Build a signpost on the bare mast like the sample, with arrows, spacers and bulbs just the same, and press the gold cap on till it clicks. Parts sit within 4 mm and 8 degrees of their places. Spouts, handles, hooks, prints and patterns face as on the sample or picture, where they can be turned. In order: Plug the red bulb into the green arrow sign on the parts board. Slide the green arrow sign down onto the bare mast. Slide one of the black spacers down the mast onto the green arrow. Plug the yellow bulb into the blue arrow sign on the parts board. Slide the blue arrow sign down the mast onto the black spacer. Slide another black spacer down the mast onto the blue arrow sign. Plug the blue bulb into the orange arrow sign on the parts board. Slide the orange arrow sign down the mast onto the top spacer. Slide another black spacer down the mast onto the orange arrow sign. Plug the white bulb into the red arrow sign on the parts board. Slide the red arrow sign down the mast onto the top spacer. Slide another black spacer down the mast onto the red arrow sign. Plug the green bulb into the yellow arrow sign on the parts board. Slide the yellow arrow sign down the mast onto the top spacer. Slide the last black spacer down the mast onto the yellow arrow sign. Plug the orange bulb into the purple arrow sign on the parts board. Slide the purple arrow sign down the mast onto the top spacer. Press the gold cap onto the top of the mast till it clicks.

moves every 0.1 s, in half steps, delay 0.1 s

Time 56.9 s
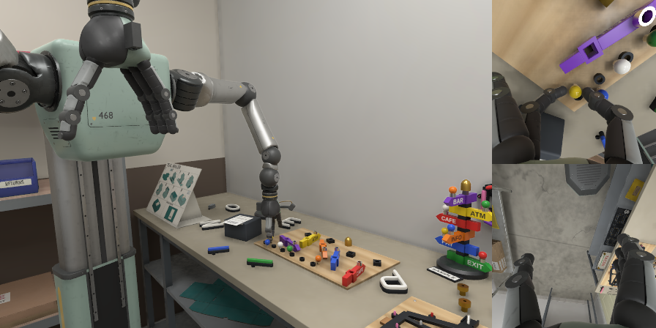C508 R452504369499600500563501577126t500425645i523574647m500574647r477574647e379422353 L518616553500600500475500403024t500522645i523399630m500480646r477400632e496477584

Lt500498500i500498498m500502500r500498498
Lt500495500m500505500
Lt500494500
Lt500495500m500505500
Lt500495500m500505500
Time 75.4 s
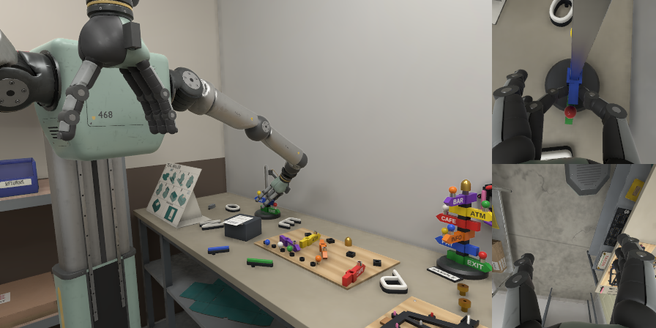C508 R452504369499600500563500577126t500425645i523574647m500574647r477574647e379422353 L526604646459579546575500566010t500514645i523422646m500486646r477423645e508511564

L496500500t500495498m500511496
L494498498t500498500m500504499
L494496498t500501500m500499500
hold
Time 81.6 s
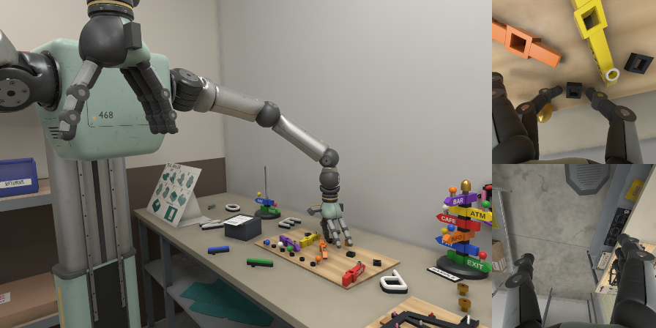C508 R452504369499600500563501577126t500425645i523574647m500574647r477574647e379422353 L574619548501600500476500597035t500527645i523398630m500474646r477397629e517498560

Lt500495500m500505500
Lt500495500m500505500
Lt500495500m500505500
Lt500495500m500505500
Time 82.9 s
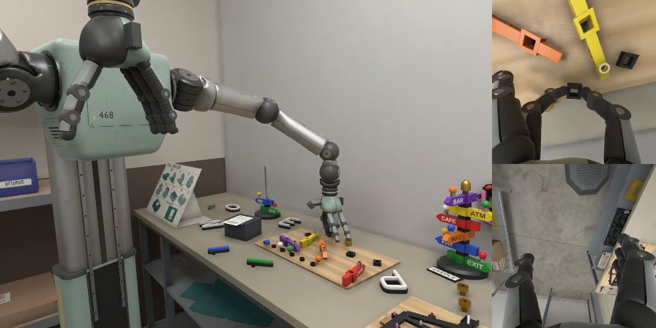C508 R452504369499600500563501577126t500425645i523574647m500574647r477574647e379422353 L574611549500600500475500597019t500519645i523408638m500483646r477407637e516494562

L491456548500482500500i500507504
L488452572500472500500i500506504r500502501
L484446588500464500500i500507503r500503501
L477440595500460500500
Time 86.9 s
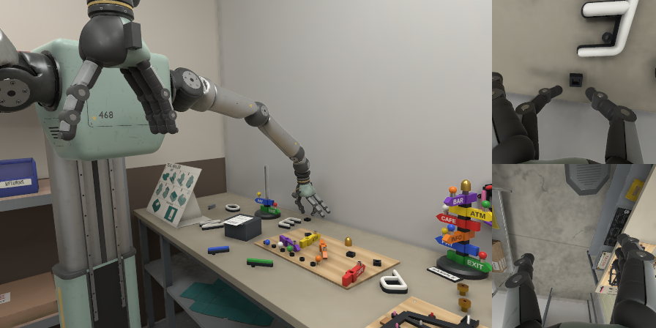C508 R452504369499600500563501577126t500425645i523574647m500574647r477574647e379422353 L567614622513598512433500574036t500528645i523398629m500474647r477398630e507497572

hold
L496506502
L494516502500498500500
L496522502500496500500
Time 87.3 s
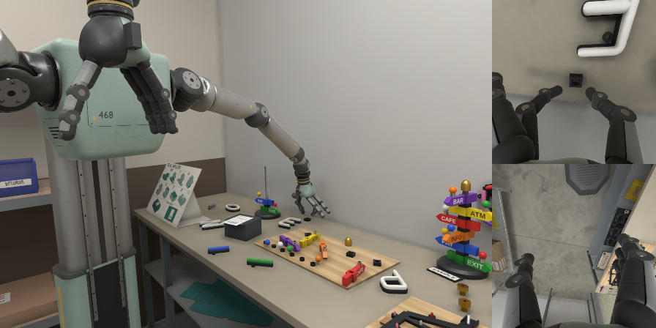C508 R452504369499600500563500577126t500425645i523574647m500574647r477574647e379422353 L567616623513598512433500574036t500528645i523398629m500474647r477398630e507498572

L498524500500496500500
L496522498
L496516500
L498506500
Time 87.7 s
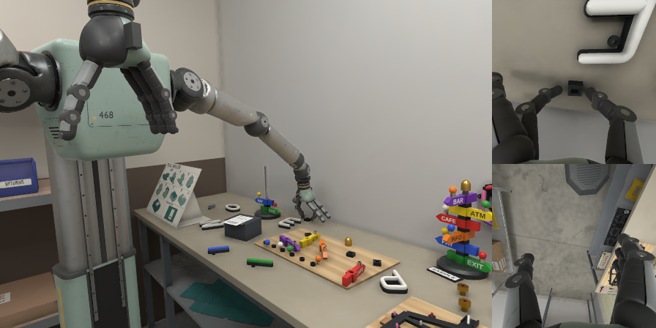C508 R452504369499600500563500577126t500425645i523574647m500574647r477574647e379422353 L566621623512599512431500572036t500528645i523398629m500474647r477398630e507507568

hold
L496500498
hold
Lt500498500m500501500
Lt500495500m500505500
hold
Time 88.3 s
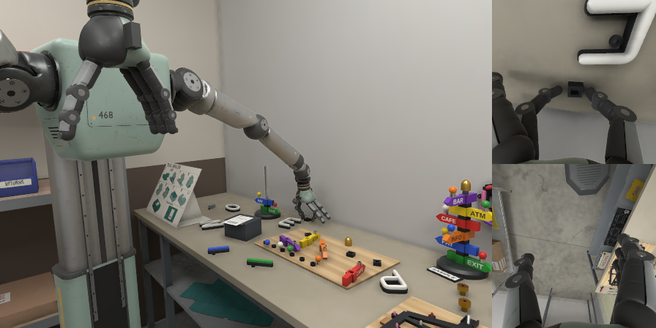C508 R452504369499600500563500577126t500425645i523574647m500574647r477574647e379422353 L567622623512599512431500572036t500527645i523398629m500474646r477398630e506510567

Lt500495500
Lt500495500m500505500
Lt500495500
Lt500495500m500504500
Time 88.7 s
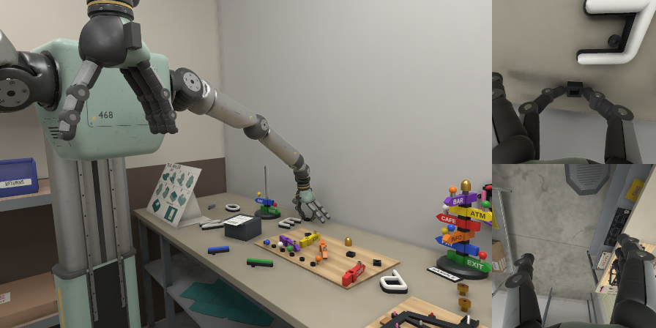C508 R452504369499600500563500577126t500425645i523574647m500574647r477574647e379422353 L566622623512599512431499572026t500523645i523398629m500479646r477398630e506510567

Lt500495500m500505500
Lt500498499m500503499
Lt500493497i500503503m500511496r500502501
Lt500489496i500505504m500517493r500505504
Lt500487495i500506505m500519492r500506505
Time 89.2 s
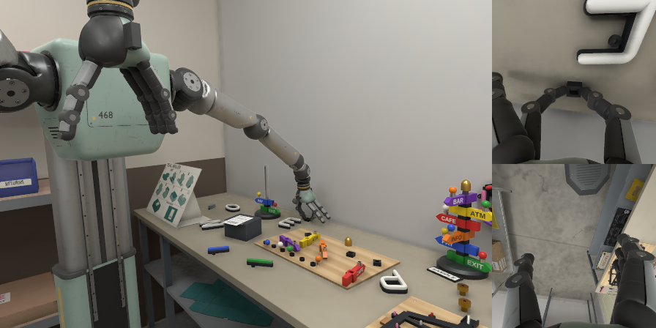C508 R452504369499600500563500577126t500425645i523574647m500574647r477574647e379422353 L566622623512598512431499572020t500520645i523398630m500482646r477398630e506510567

L496496498i500506505r500506505
L496484498i500506505r500506505
L496466500t500490496i500507505m500515494r500507505
L494440500t500494498i500507504m500510497r500507505
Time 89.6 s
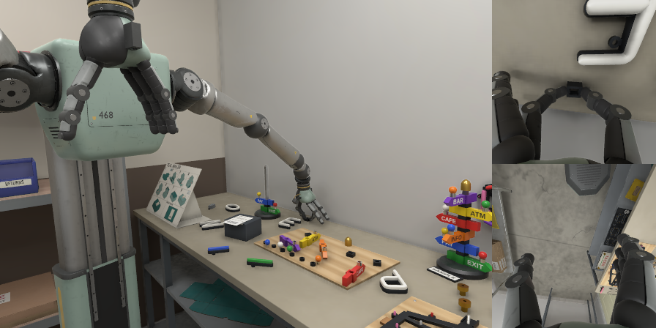C508 R452504369499600500563501577126t500425645i523574647m500574647r477574647e379422353 L566621623512599512431499573019t500519644i523405636m500483646r477405636e507507568

L488422496t500495499i500507504m500508498
L476404493t500494498i500507504m500509497r500504503
L466394487t500495498i500507504m500508497r500502501
L462386487t500493498i500507504m500510496r500501500
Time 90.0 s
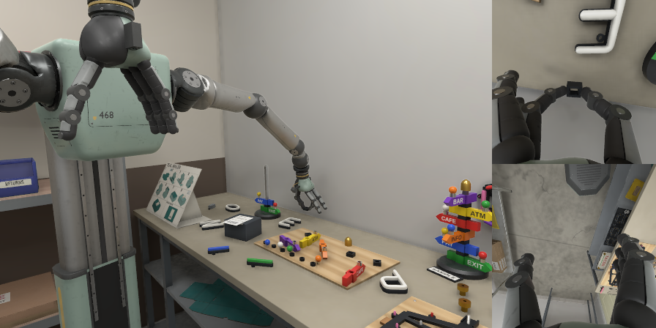C508 R452504369499600500563501577126t500425645i523574647m500574647r477574647e379422353 L565605622513598513431500573020t500520645i523414641m500482646r477412640e505485577

L462384487498502500500t500492498m500512496r500499499e439406538
L462382493t500491497i500504502m500514495e435418532
L460386499498502500500t500489496m500516494e439420520
L458388509t500488496m500518493e442424512
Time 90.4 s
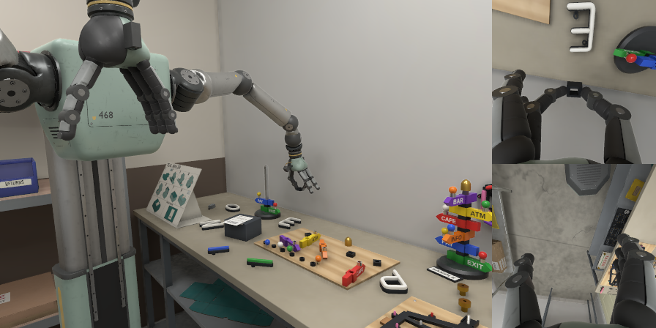C508 R452504369499600500563501577126t500425645i523574647m500574647r477574647e379422353 L557580620513598512432500573019t500519645i523420644m500483646r477416643e490463586

L455394519498502502500i500501500m500519492
L457414531498504502500
L459436543
L456458557500502500500t500490496m500516494
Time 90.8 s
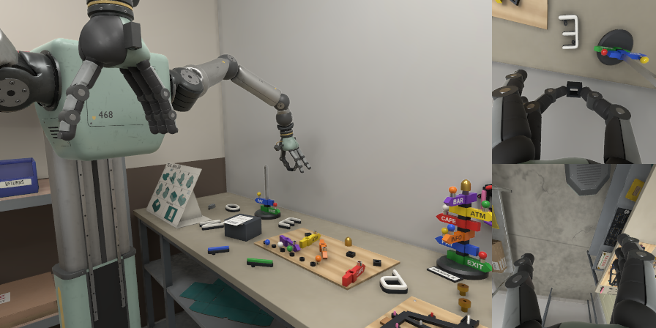C508 R452504369499600500563501577126t500425645i523574647m500574647r477574647e380422353 L548558624513598512434500575019t500519645i523422645m500483646r477416643e478448588

L452476571500502500500t500494498i500501500m500510497
L446490584500502500500t500495499i500499500m500508498
L442500588500502500500m500508497r500495497
L442502578i500498499m500509497
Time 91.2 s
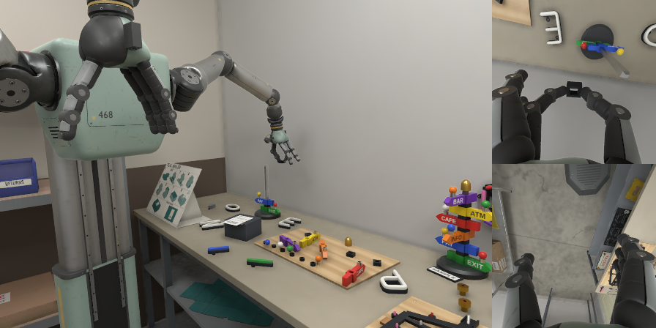C508 R452504369499600500563500577126t500425645i523574647m500574647r477574647e380422353 L538552639513598511435500576020t500519645i523422645m500482647r477416643e473445589

L448500561500502500500r500495497
L461498539
L475498519
L486496508
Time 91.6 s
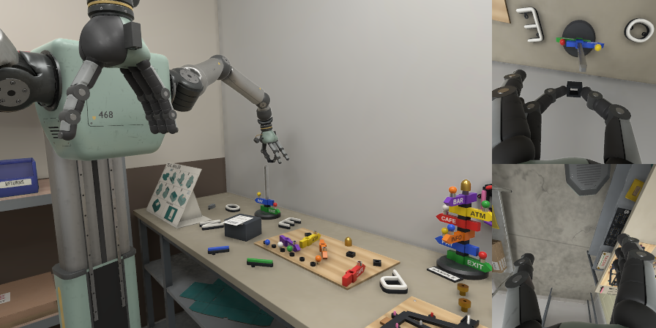C508 R452504369499600500563500577126t500425645i523574647m500574647r477574647e380422353 L528553653513599511436500577020t500520645i523421644m500482646r477411640e471448591

L492496506
L494498504
hold
L496498500
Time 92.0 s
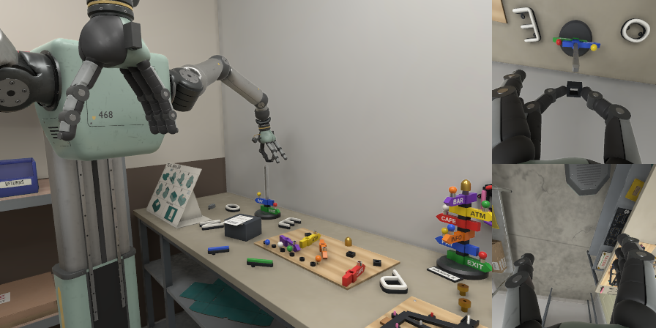C508 R452504369499600500563500577126t500425645i523574647m500574647r477574647e380422353 L527552655513599511436500577020t500520645i523421644m500482646r477410640e470448591

hold
hold
hold
hold
L488500492500500498500
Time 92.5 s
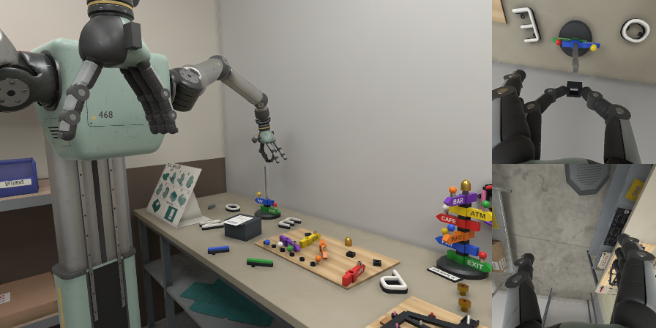C508 R452504369499600500563501577126t500425645i523574647m500574647r477574647e380422353 L526552655513599511436500577020t500520645i523421644m500482646r477410640e470448591

L480504485
L475506481
L476508483500502500500
L484514488
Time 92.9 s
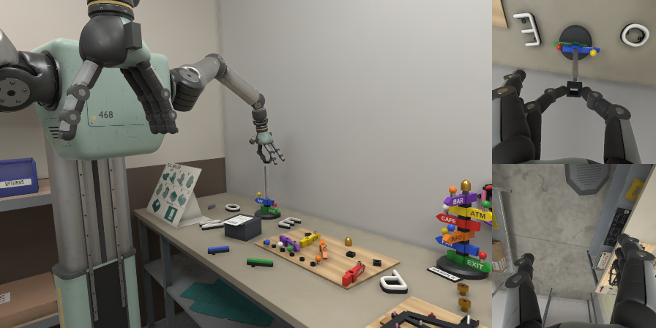C508 R452504369499600500563501577126t500425645i523574647m500574647r477574647e380422353 L523554652514598511436500577020t500520645i523421644m500482646r477410640e466446591

L492518494
L496520496
L498516500
L498508500
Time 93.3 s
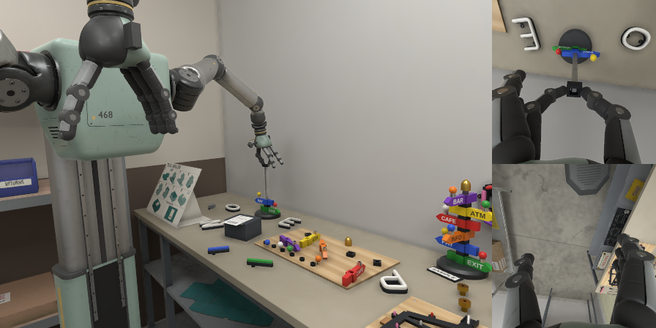C508 R452504369499600500563501577126t500425645i523574647m500574647r477574647e380422353 L522558651514598511437500577020t500520645i523421644m500482646r477410640e465447592

hold
hold
hold
L496510500502500496500
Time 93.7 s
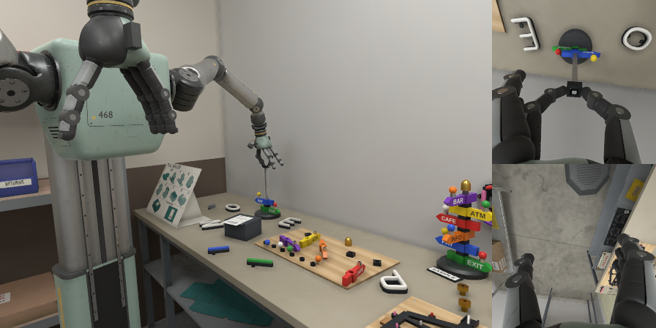C508 R452504369499600500563500577126t500425645i523574647m500574647r477574647e380422353 L522558651514598511437500577020t500520645i523421644m500482646r477410640e465448592

L496522500506498492500t500495498i500498499m500507498r500499499
L494530500510498488500i500497499r500498499
L494534498514500484500i500496498m500506498
L494542498519500477500t500496499i500496498r500496497
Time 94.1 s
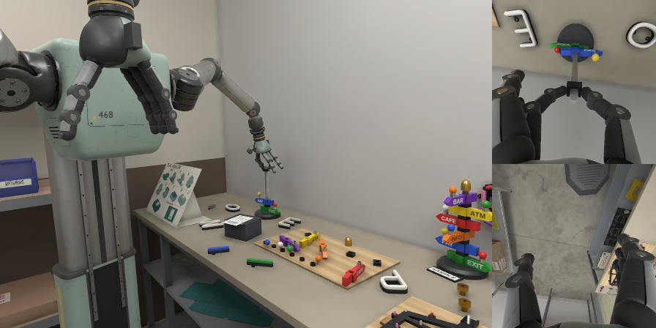C508 R452504369499600500563501577126t500425645i523574647m500574647r477574647e380422353 L521564651520597516436501577020t500519645i523418643m500482647r477410640e461450593

L494548496521500473500i500497498
L494552496523500473500i500497499
L494552496523500473500i500497499r500501500
L494546496519500475500i500498499
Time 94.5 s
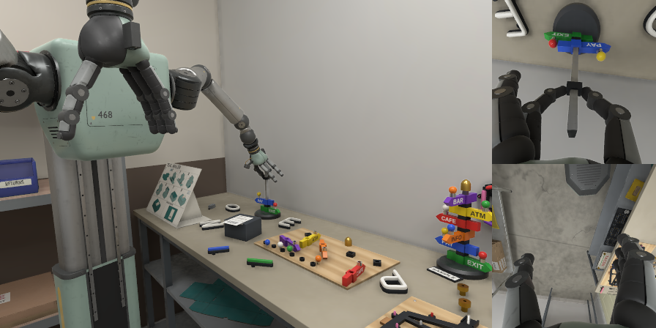C508 R451504369499600500563500577126t500425645i523574647m500574647r477574647e380422353 L521575650538587532436500577020t500520645i523414641m500482647r477408637e451456596

L494542496515500480500m500506498r500502501
L496544496512500486500r500503502
L498548496508500492500
L498550498
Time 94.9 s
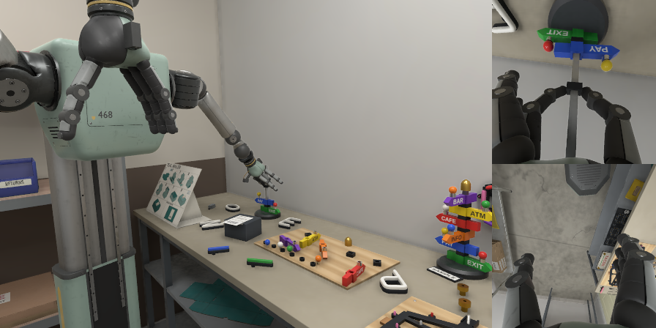C508 R452504369499600500563500577126t500425645i523574647m500574647r477574647e380422353 L521584650549577540436501577020t500520645i523413640m500482646r477411639e445466598

L496550498t500495498m500507498r500502501
L496548498t500496498m500505498
L498544498
L498534498t500495499m500507498e500540500
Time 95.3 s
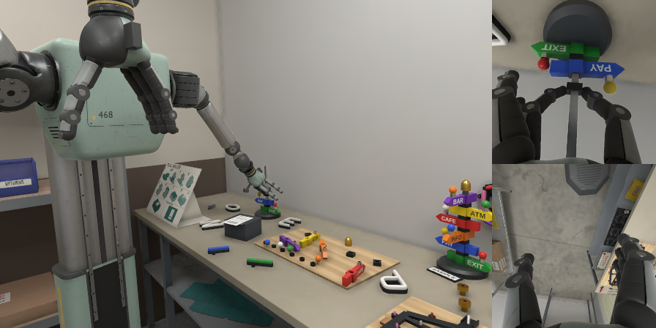C508 R452504369499600500563500577126t500425645i523574647m500574647r477574647e380422353 L521595650550576541436500577020t500520645i523413640m500482646r477413641e447476599

L496524498m500506499e486534498
L496510498t500496499m500505499
L496508498t500495499m500506498
Lt500494498i500502501m500508497r500502501
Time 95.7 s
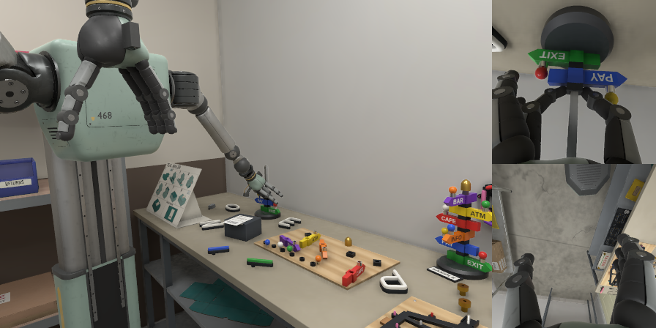C508 R451504369499600500563500577126t500425645i523574647m500574647r477574647e380422353 L521599650550576542436500577020t500520645i523413640m500482646r477413641e445482599

Li500504502m500509497r500504502
Lm500507498
L496502498t500498500i500499500m500502500r500499500
L496498500t500501500i500497499m500499500r500497499
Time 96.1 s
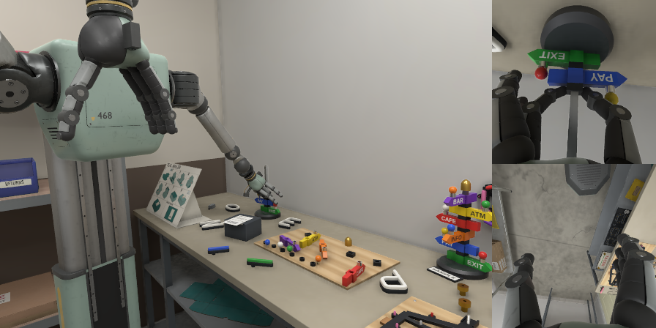C508 R451504369499600500563500577126t500425645i523574647m500574647r477574647e380422353 L521599650550576542436500577020t500520645i523416642m500482646r477416642e446482599

hold
Lt500501500m500499500
Lt500502500m500499500
Lt500504500m500496500
Lt500508500i500495497m500492500r500495496
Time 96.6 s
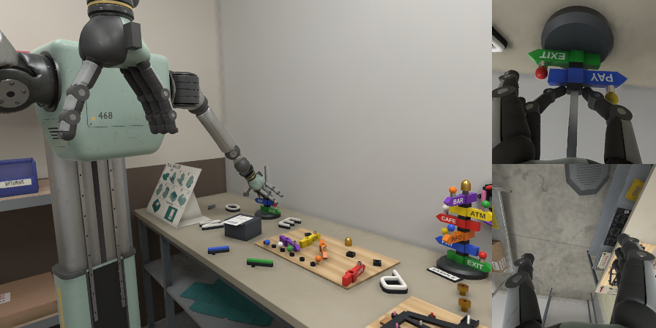C508 R452504369499600500563501577126t500425645i523574647m500574647r477574647e380422353 L521599650550576541436500577023t500521645i523413641m500481646r477413641e445482599

L496496500t500508500i500490493m500491500r500490493
L492484496500502500500t500508500i500490493m500492500r500489492
L486468488498502500500t500504500i500492494m500497500r500490492
L469454475t500500501i500493494m500501500r500493495
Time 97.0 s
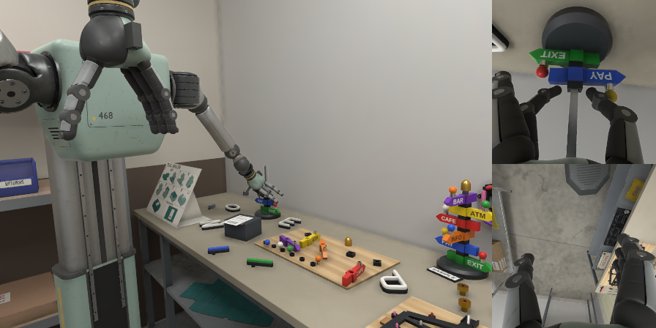C508 R452504369499600500563501577126t500425645i523574647m500574647r477574647e380422353 L520597650550577541437500577040t500529645i523403634m500472646r477404634e445481599

L455448465498502502500t500498500r500495496
L459450457496504506500
L469456451492508510500i500497497e500430492
L482468436485516520500e534418489
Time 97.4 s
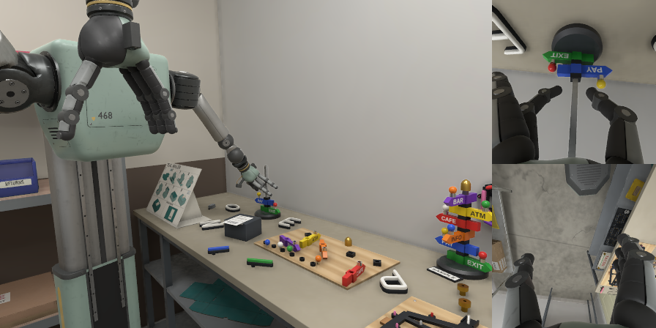C508 R451504369499600500563500577126t500425645i523574647m500574647r477574647e380422353 L512587641548579537438500579037t500528645i523400632m500474646r477397629e438468598

L492478418477522531500i500496497e556422486
L497486400475524537500e558436484
L497488384477524539500
L497494380481522537500i500499499
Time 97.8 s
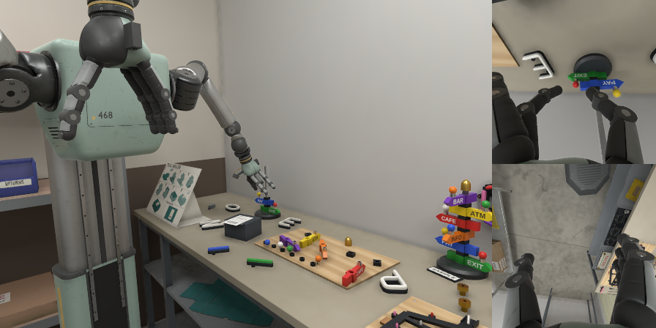C508 R452504369499600500563501577126t500425645i523574647m500574647r477574647e380422353 L510583625535592520450500587037t500528645i523398630m500474646r477397629e448452595

L497500376481522537500
L499506378483522536500
L501514378487520536500
L503522380489520534500e580534492
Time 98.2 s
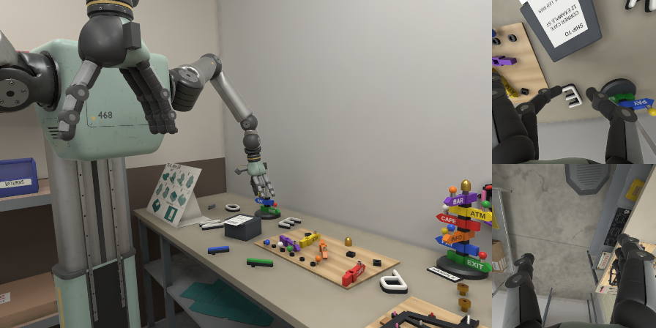C508 R452504369499600500563501577126t500425645i523574647m500574647r477574647e380422353 L509584598510600503465501594037t500528645i523397629m500474646r477397629e463446592

L505528380489520534500
L507536384491520534500
L509544386493520536500
L513554388493520536500
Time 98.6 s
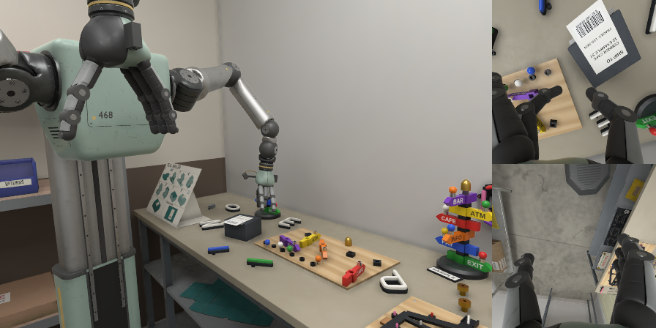C508 R452504369499600500563501577126t500425645i523574647m500574647r477574647e380422353 L510591568479598496482501598037t500528645i523397629m500474646r477397629e482456589

L513560400495518534500
L514562418497516530500
L512556436499514524500
L507538458500510516500
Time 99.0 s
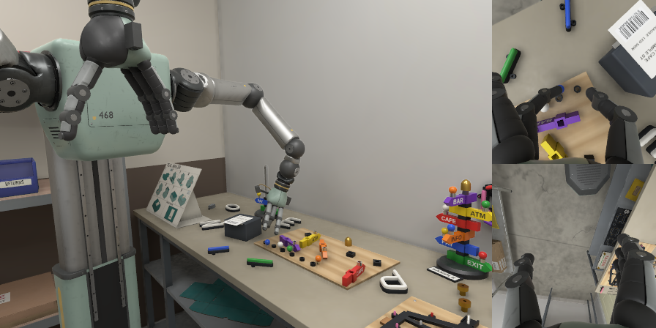C508 R452504369499600500563501577126t500425645i523574647m500574647r477574647e379422353 L513605548456590497494501600037t500528645i523397629m500474646r477397629e503479579

L503522476500506508500
L500510490500502504500
L498506496500502502500
hold
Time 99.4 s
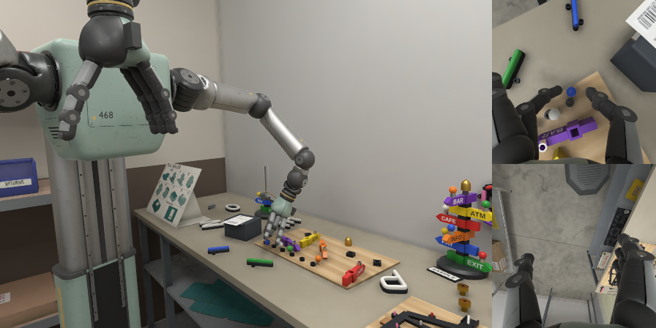C508 R452504369499600500563500577126t500425645i523574647m500574647r477574647e379422353 L514609543450586498498501600037t500528645i523397629m500474646r477397629e510489571

L500500498500500500500
hold
hold
hold
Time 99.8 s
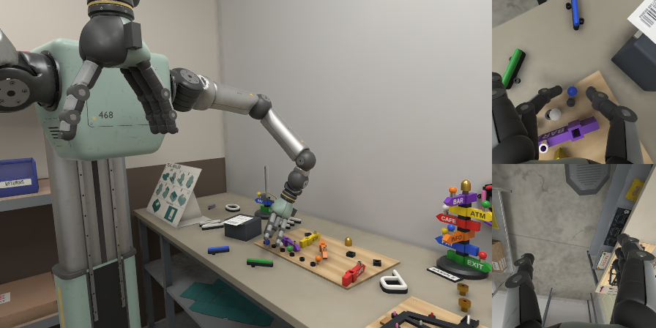C508 R452504369499600500563501577126t500425645i523574647m500574647r477574647e379422353 L514610543449586499499501600037t500528645i523397629m500474646r477397629e511490570

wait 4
L498500500
hold
hold
hold
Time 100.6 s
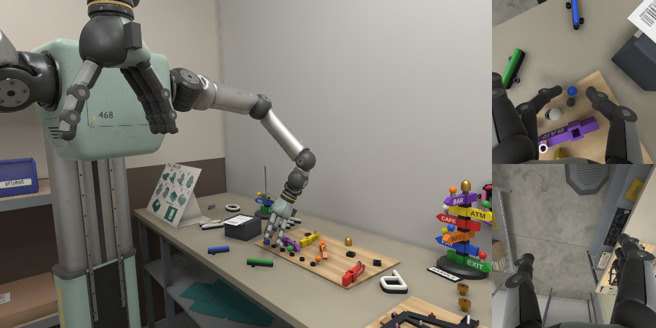C508 R452504369499600500563501577126t500425645i523574647m500574647r477574647e379422353 L514610543449586499499501600037t500528645i523397629m500474646r477397629e511490570

L498512498m500499500
L500524496500502498500t500495499i500502502m500507499r500502501
L500526498t500499500i500501500m500500501r500500499
L500522500502500498500t500497499i500501501m500505499r500500499
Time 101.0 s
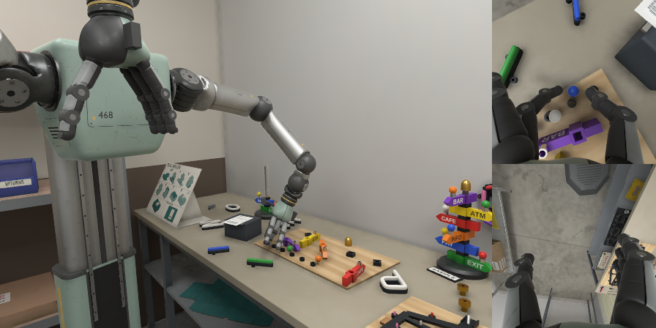C508 R452504369499600500563500577126t500425645i523574647m500574647r477574647e379422353 L514614542450586499499501600033t500526644i523398629m500476646r477399630e511492569

L498514500t500500501i500499499m500499501r500498499
Lr500500501
Lr500500501
hold
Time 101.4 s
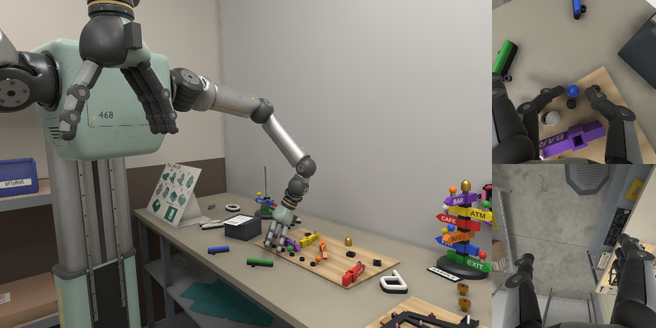C508 R452504369499600500563501577126t500425645i523574647m500574647r477574647e379422353 L514617542450587500499500600033t500526645i523398629m500476647r477397629e512495568

Lt500498500m500502500
Lt500494500m500506500
Lr500499499
Lt500494500m500506500
Lt500494500m500506500
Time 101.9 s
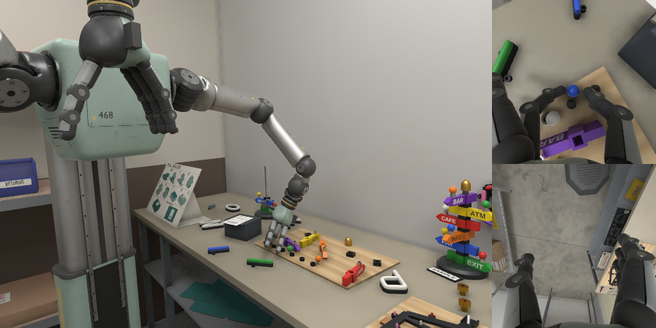C508 R452504369499600500563501577126t500425645i523574647m500574647r477574647e379422353 L514616542450587500499500600025t500522645i523397629m500480647r477399630e512494568

Lt500494500m500506500
Lt500494500m500506500
Lt500488495i500503502m500519492r500500499
Lt500476488i500506505m500537478r500503502
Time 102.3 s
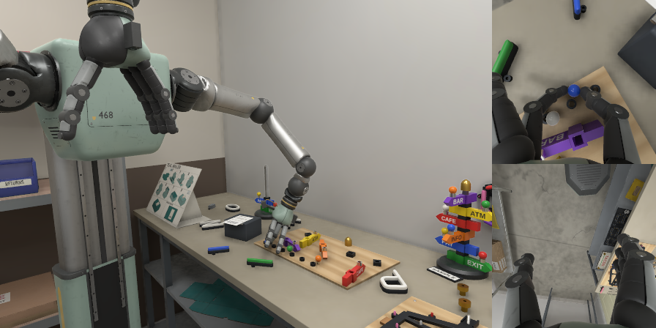C508 R452504369499600500563501577126t500425645i523574647m500574647r477574647e379422353 L514616542450587500499500600017t500518646i523397629m500483648r477399631e512494568

Lt500467479i500506505m500547463r500505504
L496496498t500468480i500506505m500546465r500505504
L496482498t500467480i500506505m500548464r500504503
L498466498t500468481i500507505r500503502
